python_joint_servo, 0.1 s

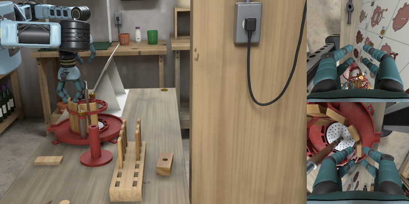R joints 87 10 -104 113 82 -77 -64, 296 41 145, -2 1 -100, -98 21 2, 20, tips 19 -17 131, 19 18 132, -19 16 131, -19 -16 131. L joints 118 88 -119 128 90 -89 -141, 362 339 231, 0 0 -100, 100 -1 0, 21, tips 18 19 131, 19 -18 131, -19 -19 131, -19 19 131. Torso joints 747. Base. Camera 387 -1365 596, 16 93 -33, 98 -18 -3
right.servo_j([1.522, 0.172, -1.818, 1.972, 1.437, -1.343, -1.112])
right.gripper.move(0.020)
right.move_thumb(0.019, -0.017, 0.131)
right.move_index(0.019, 0.018, 0.132)
right.move_middle(-0.019, 0.016, 0.131)
right.move_ring(-0.019, -0.016, 0.131)
left.servo_j([2.056, 1.536, -2.072, 2.232, 1.571, -1.547, -2.464])
left.gripper.move(0.021)
left.move_thumb(0.018, 0.019, 0.131)
left.move_index(0.019, -0.018, 0.131)
left.move_middle(-0.019, -0.019, 0.131)
left.move_ring(-0.019, 0.019, 0.131)
torso.move(0.747)
base.move(0.000, 0.000, 0.000)

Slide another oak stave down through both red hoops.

right.servo_j([1.563, 0.185, -1.759, 1.998, 1.497, -1.390, -1.060])
right.gripper.move(0.019)
right.move_thumb(0.019, -0.018, 0.131)
right.move_middle(-0.019, 0.018, 0.131)
right.move_ring(-0.019, -0.017, 0.131)
left.servo_j([2.055, 1.537, -2.073, 2.232, 1.570, -1.546, -2.463])
left.gripper.move(0.022)
left.move_index(0.019, -0.019, 0.131)
left.move_ring(-0.019, 0.020, 0.131)
